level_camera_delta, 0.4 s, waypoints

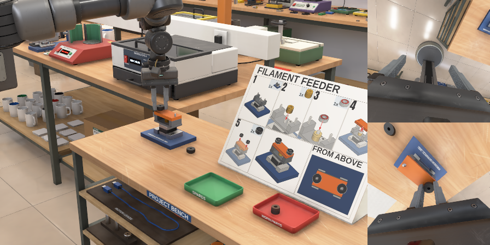R -79 494 1429, 0 100 0, -99 0 -15, 24. L -460 263 1510, 0 100 0, 73 0 -68, 110. Base. Camera 596, 0 36 93, 100 1 0

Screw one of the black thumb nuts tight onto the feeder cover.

R500500500500620500476 L500500500 B500500500
